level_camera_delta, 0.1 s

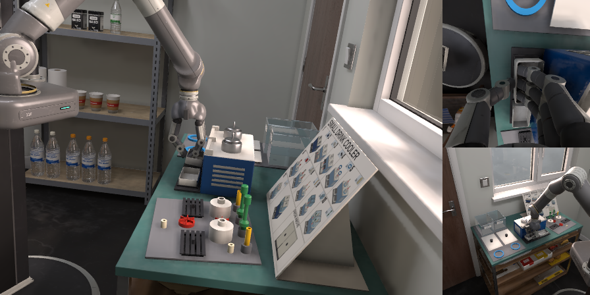R -62 447 1310, 7 100 -4, 100 -8 -5, 0, tips 0 -13 176, 30 8 179, 0 9 178, -30 10 178. Base. Camera 507, 3 31 95, 99 -11 0

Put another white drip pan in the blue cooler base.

R500502499500501499501t500507497i500496499m500495498r500497499
